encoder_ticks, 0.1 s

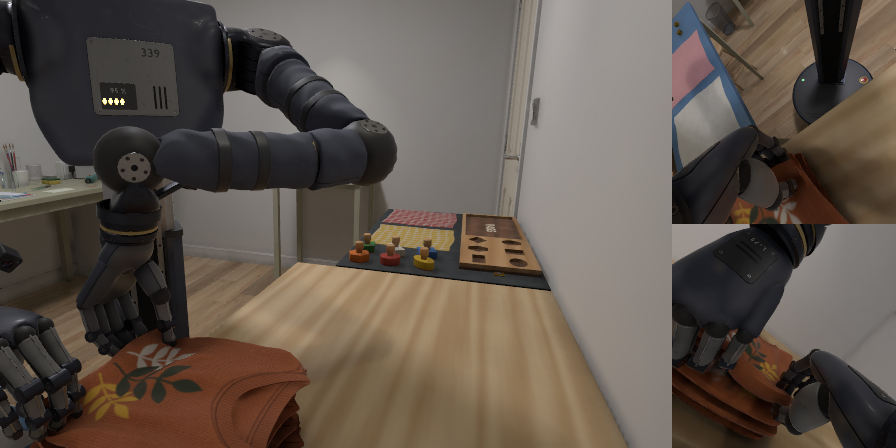R joints 25 58 -62 116 14 -15 38, 464 -120 86, 33 33 -88, 63 62 47, 18, tips 15 30 124, 21 62 125, 4 63 125, -13 63 122, -28 63 109. L joints 62 13 -88 103 69 -85 -46, 370 -20 89, 33 33 -88, 63 62 47, 17, tips 14 -30 124, 21 -62 125, 4 -62 125, -13 -62 122, -28 -64 109. Torso joints 761. Base. Camera 890 -53 355, -85 46 -24, 47 88 1
2329,2705,1342,3366,2204,1877,2479,18,15,30,124,21,62,125,4,63,125,-13,63,122,-28,63,109,2756,2198,1047,3223,2835,1076,1521,17,14,-30,124,21,-62,125,4,-62,125,-13,-62,122,-28,-64,109,761,0,0,2048

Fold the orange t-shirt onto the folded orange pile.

2321,2712,1347,3369,2201,1883,2481,24,16,27,125,21,66,125,4,66,125,-13,66,122,-28,69,109,2754,2192,1046,3222,2833,1075,1526,25,14,-27,124,21,-66,125,4,-66,125,-13,-66,122,-27,-68,109,761,0,0,2048
